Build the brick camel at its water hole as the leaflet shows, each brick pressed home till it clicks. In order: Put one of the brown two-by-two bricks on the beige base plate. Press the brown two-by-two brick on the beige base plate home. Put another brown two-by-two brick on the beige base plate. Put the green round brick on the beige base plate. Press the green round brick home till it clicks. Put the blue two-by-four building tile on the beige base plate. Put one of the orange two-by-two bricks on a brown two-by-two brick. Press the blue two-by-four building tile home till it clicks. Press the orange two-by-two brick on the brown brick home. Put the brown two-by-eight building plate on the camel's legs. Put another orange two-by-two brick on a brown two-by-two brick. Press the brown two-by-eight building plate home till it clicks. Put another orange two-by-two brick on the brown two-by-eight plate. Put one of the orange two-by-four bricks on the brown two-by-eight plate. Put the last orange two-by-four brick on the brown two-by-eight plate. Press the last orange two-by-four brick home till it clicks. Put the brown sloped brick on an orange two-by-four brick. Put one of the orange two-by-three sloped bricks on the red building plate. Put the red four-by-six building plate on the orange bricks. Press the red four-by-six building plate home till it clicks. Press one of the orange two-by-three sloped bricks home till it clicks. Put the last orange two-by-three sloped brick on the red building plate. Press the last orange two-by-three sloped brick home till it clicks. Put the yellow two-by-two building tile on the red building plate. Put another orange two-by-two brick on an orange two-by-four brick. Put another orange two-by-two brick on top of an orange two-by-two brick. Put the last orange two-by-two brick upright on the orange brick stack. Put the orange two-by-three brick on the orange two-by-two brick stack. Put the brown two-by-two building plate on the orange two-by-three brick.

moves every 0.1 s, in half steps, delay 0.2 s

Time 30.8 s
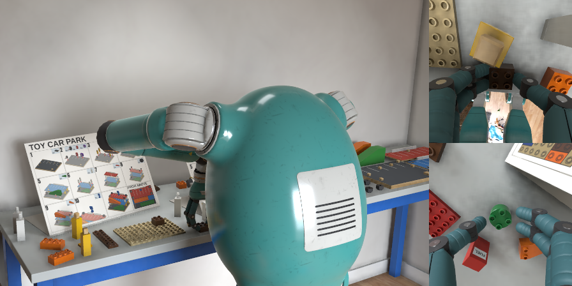C514 R581672779501600500403501523042t500470645i512529647m488530647e606595711 L496674662500600500582500557028t500524646i512479647m488479647e433595628

R500500500
hold
Rt500504500i500495500m500495500
Rt500511500i500488500m500488500
Rt500511500m500488500
Rt500503499i500497499m500497499
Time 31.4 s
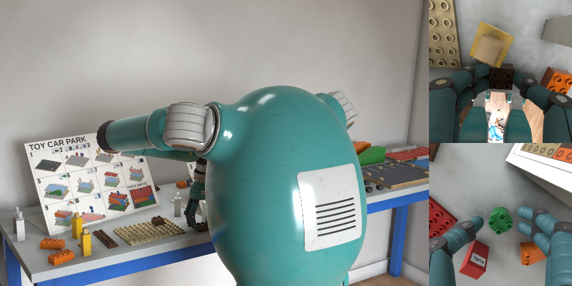C514 R581673778500600500403500523032t500475645i512524647m488524647e606595711 L496674662500600500582500557028t500524646i512479647m488479647e433595628

Rt500502500i500497499m500497499
Rt500502499i500497499m500497499
Rt500506499i500495499m500494499
hold
hold
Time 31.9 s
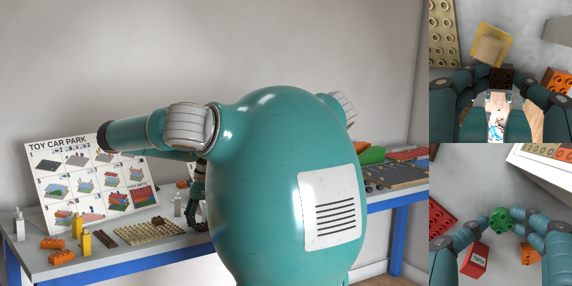C514 R581673778500600500403500523025t500477645i512519646m488521646e606595711 L496674662500600500582500557028t500524646i512479647m488479647e433595628

hold
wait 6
L500482500
L497462500
L490438499
L479420497
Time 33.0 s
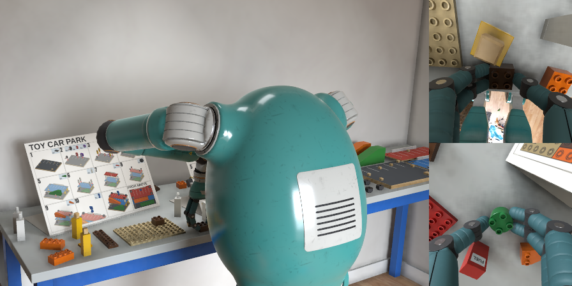C514 R581673778500600500403500523025t500478645i512519646m488520646e606595711 L496669662500600500582500557028t500524646i512479647m488479647e432592628

L453418494
L430430490498498499500
L411452487498494499500
L401472486500484500500e448464429
L405488487500460500500e457474431
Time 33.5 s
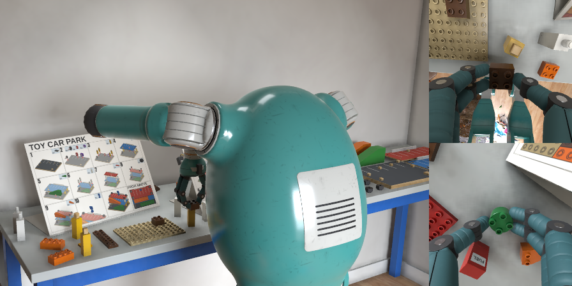C514 R581673778500600500403500523025t500478645i512519646m488520646e606595711 L484651660501600500582499558028t500524646i512479647m488479647e420579617

L417496489500436500500
L426500491500426500500
L433506492500424500500
L438512492499424502500
L441516492500426500500
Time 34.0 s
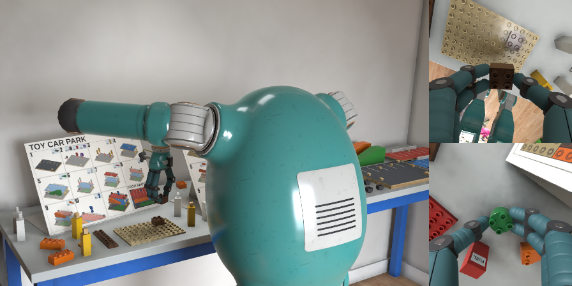C514 R581673778500600500403500523025t500478645i512519646m488520646e606595711 L458649657501600500537500593028t500524646i512479647m488479647e411575600

L443522493500426500500
L446532493500426500500e492506472
L453544494500430500500
L461552496502434501500
L479550497500450500500
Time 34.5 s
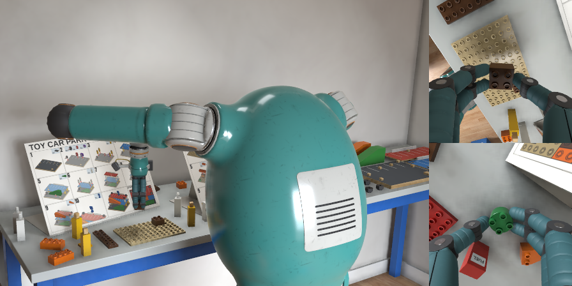C514 R581673778500600500403500523025t500478645i512519646m488520646e606595711 L444656655500600500474500597028t500524646i512479647m488479647e409578592

L493540499500468500500
L497522500500484500500
hold
hold
hold
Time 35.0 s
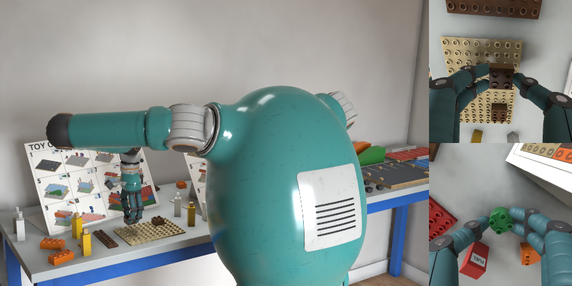C514 R581673778500600500403500523025t500478645i512519646m488520646e606595711 L440666654500600500443501582028t500524646i512479647m488479647e409583591

L503508500t500491497i500507498m500507498
L504516501t500484494i500512496m500512496
L503518503498500499500t500477491i500518494m500518494
L503516503i500518493m500519493
L502514501t500478491i500518493
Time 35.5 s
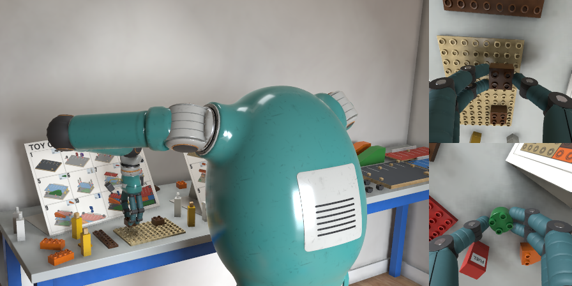C514 R581673778500600500403500523025t500478645i512519646m488520646e606595711 L441668654501600499443501582026t500522645i512479647m488479647e409584592

L500512500
L500508500
L502506501
hold
L501502498
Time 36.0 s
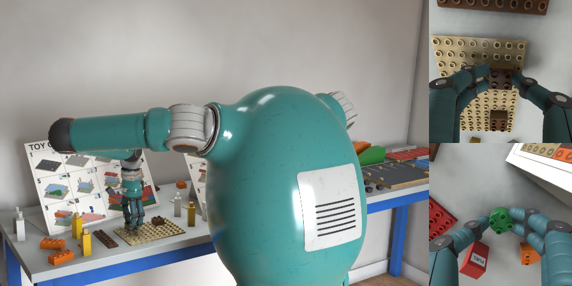C514 R581673778500600500403500523025t500478645i512519646m488520646e606595711 L441671655501600499443501582026t500522645i512480646m488479647e410586593

L498502499
hold
L497502500
L499502502
L500506500
L500508500498500499500
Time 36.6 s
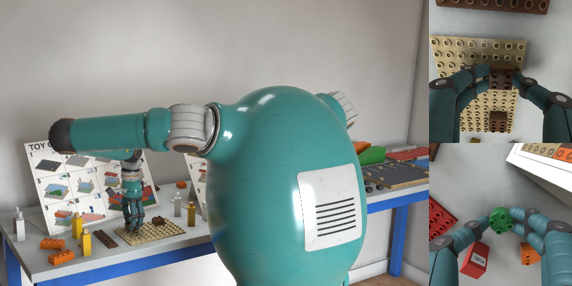C514 R581673778500600500403500523025t500478645i512519646m488520646e606595711 L441672655501600499443501582026t500522645i512480646m488480647e410586592

L500512500
L500514497
L500516497498502499500
L500516497497502497500
L501518496496500499500
